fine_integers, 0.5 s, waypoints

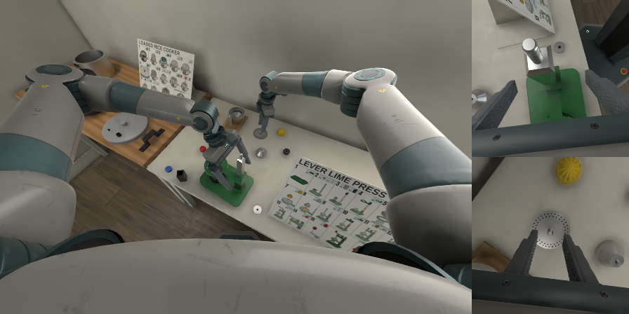R 735 -116 61, 0 -1 -100, -98 -19 0, 45. L 390 4 165, -23 -39 -89, -86 51 0, 122. Base. Camera 127 3 704, 53 2 -85, 4 -100 0
73456,-11581,6138,24245,-19911,73,4483,39042,431,16451,13442,-23572,3222,12152,0,0,0

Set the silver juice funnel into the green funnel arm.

73428,-11541,6164,24242,-19907,83,4483,47129,2758,21811,15737,-22326,3794,12152,2,4,-2
